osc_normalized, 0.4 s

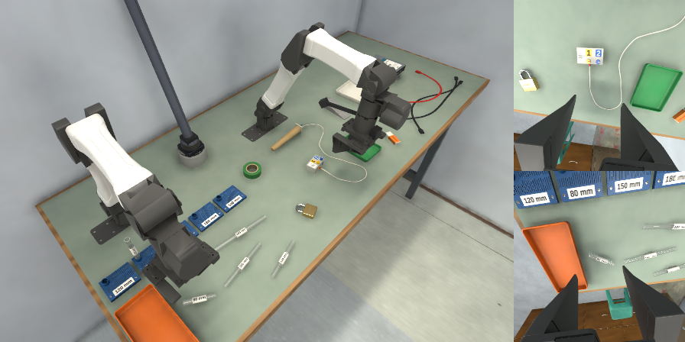R 375 -302 124, 11 3 -99, -8 100 2, 75. L 397 296 121, -4 -4 -100, 2 100 -4, 75. Camera 747 -396 797, -50 46 -73, 70 71 -3

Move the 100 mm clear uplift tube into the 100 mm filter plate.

[-0.368, -0.120, 0.065, 0.000, -0.161, 0.412, -0.93, 0.000, 0.000, 0.000, 0.000, 0.000, 0.000, -1.00]
